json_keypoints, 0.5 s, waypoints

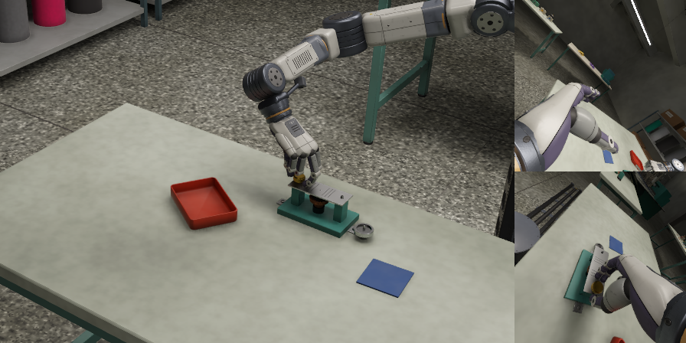R 389 -585 88, -1 0 -100, 51 86 -1, 34, tips 15 22 125, 24 71 126, 7 71 125, -10 40 62, -22 39 56. L 634 83 284, -8 -100 0, -99 8 -7, 96, tips 15 12 123, 21 -106 124, 4 -106 125, -13 -107 122, -28 -104 102. Base. Camera 1983 -363 1082, -84 -17 -52, -22 97 4
{"right": {"points": [390.2, -585.0, 207.7, 375.5, -608.5, 87.9, 402.9, -561.9, 87.6], "thumb": [15.3, 22.1, 124.5], "index": [23.9, 71.0, 125.6], "middle": [6.8, 71.3, 124.9], "ring": [-9.9, 40.4, 61.6], "little": [-21.9, 39.3, 55.6]}, "left": {"points": [643.8, 203.1, 284.0, 576.4, 88.1, 280.0, 691.8, 78.8, 287.6], "thumb": [15.0, 12.0, 123.1], "index": [21.1, -105.6, 124.2], "middle": [4.0, -106.2, 125.3], "ring": [-12.6, -106.9, 121.5], "little": [-28.1, -104.4, 102.2]}, "base": [0.0, 0.0, 0.000]}

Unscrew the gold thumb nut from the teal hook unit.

{"right": {"points": [387.3, -585.1, 207.7, 360.3, -587.1, 87.8, 414.2, -584.2, 87.7], "thumb": [15.0, 22.7, 123.8], "index": [23.9, 70.8, 125.7], "middle": [6.8, 71.4, 124.9], "ring": [-9.8, 40.3, 65.0], "little": [-21.0, 38.7, 59.2]}, "left": {"points": [643.2, 203.0, 284.3, 575.9, 88.0, 280.3, 691.2, 78.7, 288.0]}, "base": [0.0, 0.0, -0.001]}
